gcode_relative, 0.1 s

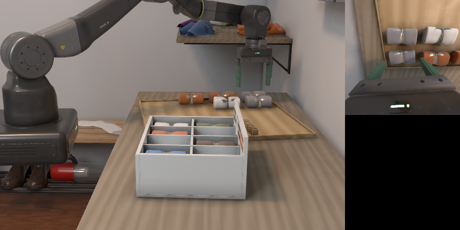R 753 281 78, 0 0 -100, -99 -13 0, 96. Base. Camera 363 -1267 419, 7 96 -28, 100 -7 0

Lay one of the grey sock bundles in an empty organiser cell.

G91 G1 X0.1 Y-0.7 Z-5.0 A0.0 B0.0 C0.5 S95.6
